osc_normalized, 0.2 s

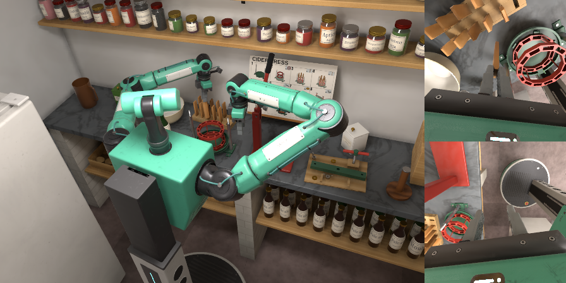R 381 -143 360, -1 0 -100, -95 -31 1, 42. L 661 227 215, -11 7 -99, -62 -79 2, 8. Base. Camera -611 -712 1341, 60 44 -67, 50 -86 -11

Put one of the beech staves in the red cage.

[-0.002, -0.002, 0.000, 0.000, 0.000, 0.000, 0.25, -0.153, -0.113, 0.112, -0.007, -0.001, -0.215, 1.00, 0.000, 0.000, 0.000]
